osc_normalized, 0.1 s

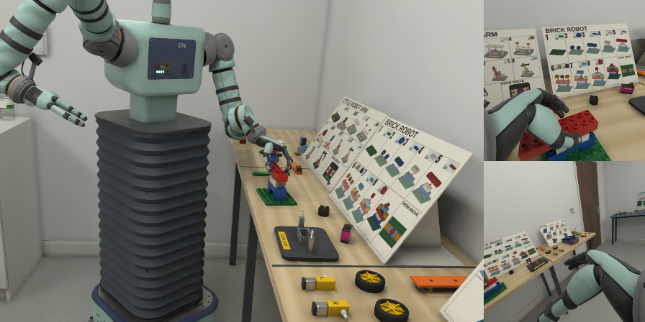R 313 -434 265, 20 82 -54, 97 -24 0, 81, tips 13 -10 103, 18 89 104, 3 90 105. L 499 96 94, 54 -35 -77, -53 -85 1, 40, tips 12 -13 105, 18 -65 105, 3 -65 105. Base. Camera 1273 -865 464, -67 69 -28, 70 71 7

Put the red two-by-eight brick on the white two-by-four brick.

[0.000, 0.000, 0.000, 0.000, 0.000, 0.000, -1.00, 0.000, 0.000, 0.000, 0.000, 0.000, 0.000, 0.000, 0.000, 0.000, 0.005, -0.004, 0.037, 0.000, 0.000, 0.000, 0.11, 0.006, -0.026, 0.000, 0.000, 0.019, 0.000, 0.000, 0.020, 0.000, 0.000, 0.000, 0.000]
